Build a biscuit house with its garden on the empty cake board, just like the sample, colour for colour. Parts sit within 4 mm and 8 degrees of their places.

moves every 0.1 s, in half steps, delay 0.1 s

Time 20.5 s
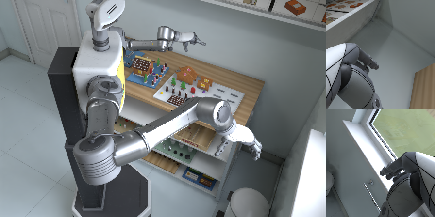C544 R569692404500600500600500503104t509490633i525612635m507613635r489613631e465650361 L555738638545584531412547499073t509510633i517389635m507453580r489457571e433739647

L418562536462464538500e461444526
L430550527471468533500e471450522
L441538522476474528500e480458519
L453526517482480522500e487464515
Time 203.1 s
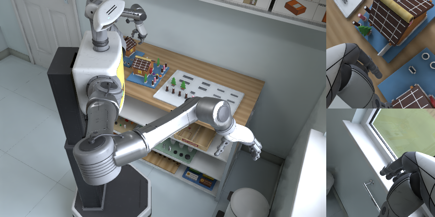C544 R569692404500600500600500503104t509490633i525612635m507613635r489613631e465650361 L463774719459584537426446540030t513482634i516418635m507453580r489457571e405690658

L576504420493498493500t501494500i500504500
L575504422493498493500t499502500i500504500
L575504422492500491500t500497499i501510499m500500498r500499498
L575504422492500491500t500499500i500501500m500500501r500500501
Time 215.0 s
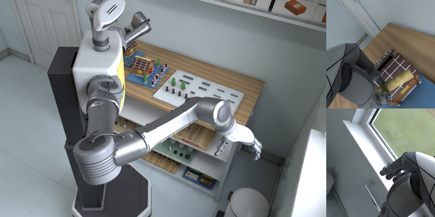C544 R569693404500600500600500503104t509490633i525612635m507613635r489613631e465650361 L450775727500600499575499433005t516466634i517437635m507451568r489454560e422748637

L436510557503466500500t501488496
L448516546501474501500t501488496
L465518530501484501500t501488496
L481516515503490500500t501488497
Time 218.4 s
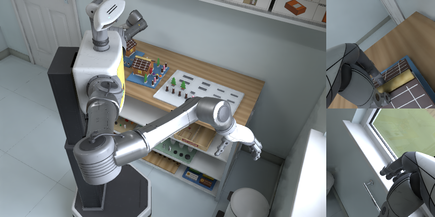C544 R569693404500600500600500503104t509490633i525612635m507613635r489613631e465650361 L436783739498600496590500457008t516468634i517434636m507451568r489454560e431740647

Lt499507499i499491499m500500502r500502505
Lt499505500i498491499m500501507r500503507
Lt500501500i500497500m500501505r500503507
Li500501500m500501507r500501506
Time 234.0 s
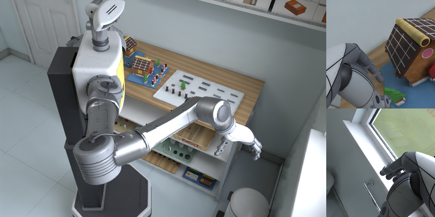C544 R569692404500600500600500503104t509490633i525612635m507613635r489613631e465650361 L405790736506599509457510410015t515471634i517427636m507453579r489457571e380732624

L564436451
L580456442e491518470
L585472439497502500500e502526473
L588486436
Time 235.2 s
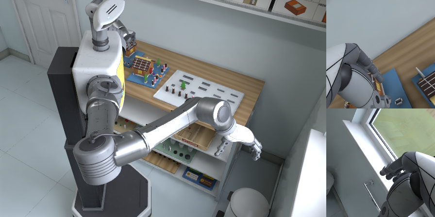C544 R569693404500600500600500503104t509490633i525612635m507613635r489613631e465650361 L456773698505600508456509411015t515471634i517427636m507453580r489457571e384747610

L587500435
L588500436
L587500435499500501500
L586500436497502503500
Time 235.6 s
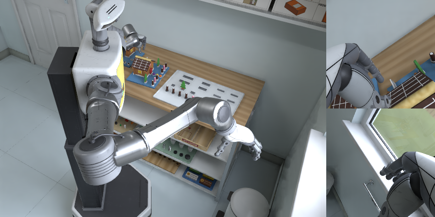C544 R569693404500600500600500503104t509490633i525612635m507613635r489613631e465650361 L476773684505600508455509411015t515471634i517427636m507453580r489457571e394756610

L586500436
L586504436
L586512436
L586518436
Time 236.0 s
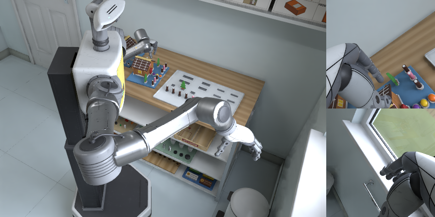C544 R569693404500600500600500503104t509490633i525612635m507613635r489613631e465650361 L495774670504600507455508411015t515471634i517427636m507453580r489457571e409763611

L584522438497502500500e574528494
L584524438e574526491
L584524438e576524484
L583524436e577520480
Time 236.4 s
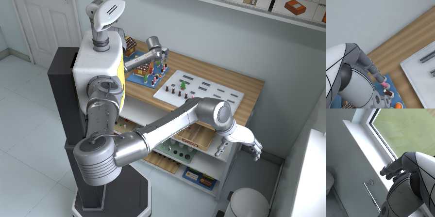C544 R569693403500600500600500503104t509490633i525612635m507613635r489613631e465650361 L514778656503600506454507411015t515471634i517427636m507453580r489457571e425770609

L584522438499502501500
L584524438
L581526440
L568528447
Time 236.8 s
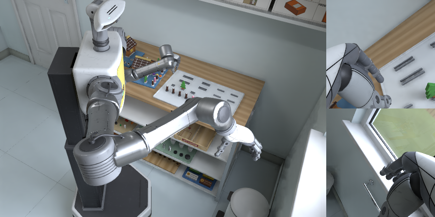C544 R569693403500600500600500503104t509490633i525612635m507613635r489613631e465650361 L533784642502600505454506412015t515471634i517427636m507453580r489457571e442774604

L554530458
L533528474
L515520489
L503510497499500499500
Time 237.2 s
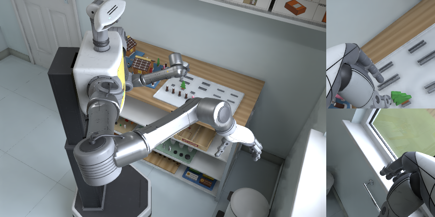C544 R569693403500600500600500503104t509490633i525612635m507613635r489613631e465650361 L545790633502600505454506412015t515471634i517427636m507453580r489457571e452776598

hold
hold
hold
hold
hold
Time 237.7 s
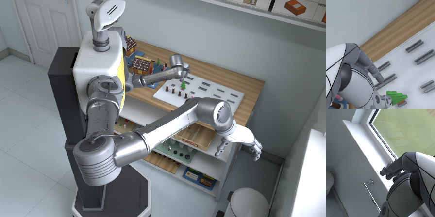C544 R569693403500600500600500503104t509490633i525612635m507613635r489613631e465650361 L546791632503600505454506412015t515471634i517427636m507453580r489457571e452776598

L496500504
hold
hold
L499502501
L499514501e496498504
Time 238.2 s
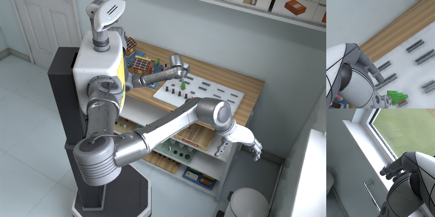C544 R569693403500600500600500503104t509490633i525612635m507613635r489613631e465650361 L546792632503600505454506412015t515471634i517427636m507453580r489457571e451776598

L499530501499500501500
L499534501
L499532501
L496524501
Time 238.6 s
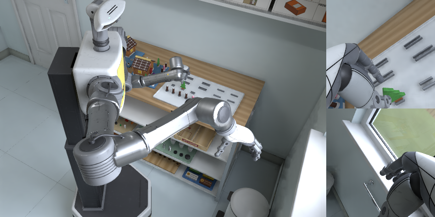C544 R569693403500600500600500503104t509490633i525612635m507613635r489613631e465650361 L546797632502600504454505412015t515471634i517427636m507453580r489457571e450776598

L496516501
L499508501
hold
hold
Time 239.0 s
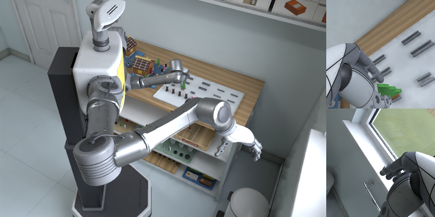C544 R569693403500600500600500503104t509490633i525612635m507613635r489613631e465650361 L546801632502600504453505412015t515471634i517427636m507453580r489457571e449776597

hold
Lt501497500i500504500
Lt501495500i500505500
Li500506500
Lt500496500i500506500
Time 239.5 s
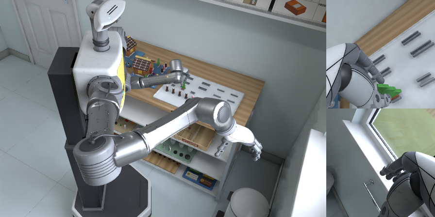C544 R569693403500600500600500503104t509490633i525612635m507613635r489613631e465650361 L546801632502600504453505412010t516468634i517431636m507453580r489457571e449776597

Lt500497500i500506500
Lt501497500i501506500
Lt501496500i501506500
Lt501496500i501506500
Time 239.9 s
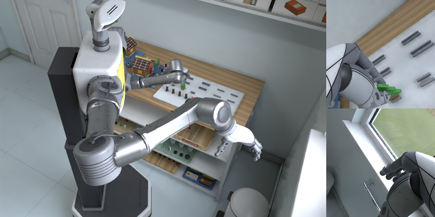C544 R569693403500600500600500503104t509490633i525612635m507613635r489613631e465650361 L546801632502600504454505412002t516464634i517438636m507453580r489457571e449776597

Lt501496500i501506499
Lt499500500i500503499
Lt501495499i501506498m500500499r500500499
Lt501490497i501509497m500500496r500500497
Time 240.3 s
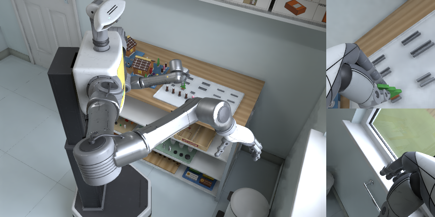C544 R569693403500600500600500503104t509490633i525612635m507613635r489613631e465650361 L546801632502600504454505412000t516463635i518442636m507453580r489457571e449776597

Lt501488496i502511496
Lt501489496m500500497r500500497
L499494501t501488496i502513495m500500497r500500497
L497484500t501488497i502512496m500500497r500500497
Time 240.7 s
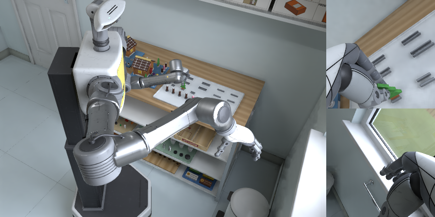C544 R569693403500600500600500503104t509490633i525612635m507613635r489613631e465650361 L546801632502600504454505412000t517461634i518443636m507453576r489457567e449776597

L499474501t501488497m500500497r500500497
L499468501t501488496m500500497r500499497
L499474501t501488496m500500497r500499497
hold
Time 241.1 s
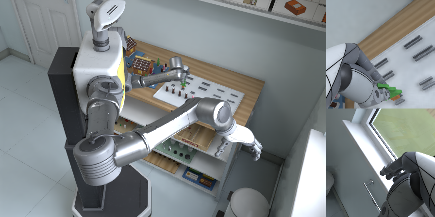C544 R569693403500600500600500503104t509490633i525612635m507613635r489613631e465650361 L546795632502600504453505412000t517461634i518443636m507452572r489456563e450776597

Lt501489496m500500497r500499498
hold
hold
L480484516t501488496m500499499r500498499
